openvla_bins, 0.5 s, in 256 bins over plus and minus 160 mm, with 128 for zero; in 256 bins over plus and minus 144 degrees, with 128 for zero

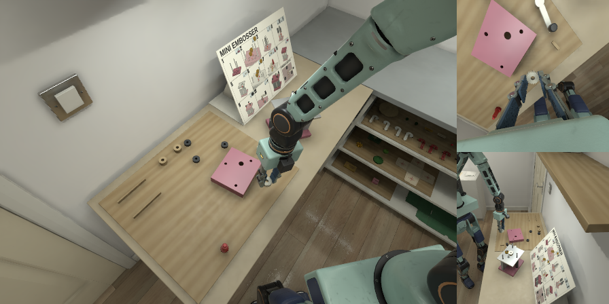R 120 82 730, -5 56 83, 94 -26 23, 29. Base. Camera 743, 4 -56 -83

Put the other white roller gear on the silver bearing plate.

169 48 138 128 129 128 0 128 128 128
